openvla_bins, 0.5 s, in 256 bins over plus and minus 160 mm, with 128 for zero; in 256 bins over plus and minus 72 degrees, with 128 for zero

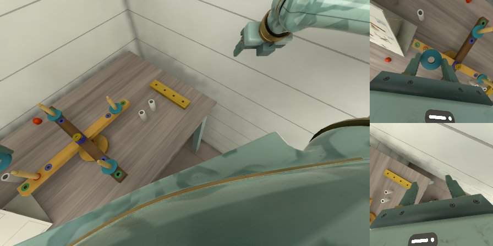R 204 -228 483, -3 -4 100, 100 -4 3, 68. L -478 97 380, -25 36 90, 38 -82 44, 50. Base. Camera 638, 0 -47 -88

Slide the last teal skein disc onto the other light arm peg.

128 128 128 128 128 128 159 139 160 142 128 125 122 94 128 128 128
